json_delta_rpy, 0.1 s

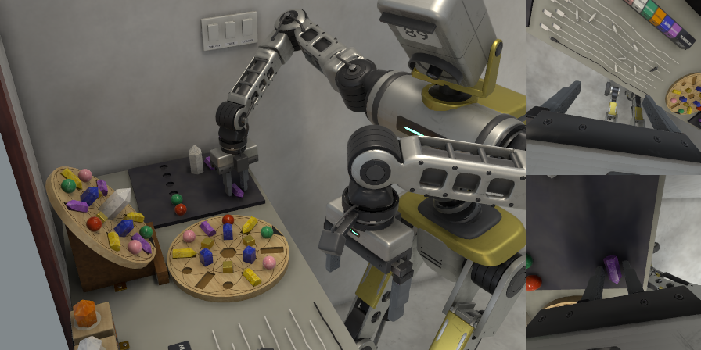R 241 -449 830, 0 -1 -100, -99 11 0, 33. L 470 210 1130, 0 0 -100, 0 -100 0, 110. Base. Camera 931 624 1728, -49 -67 -56, -80 60 -3

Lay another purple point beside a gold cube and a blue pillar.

{"right": {"grip": 0.00}}
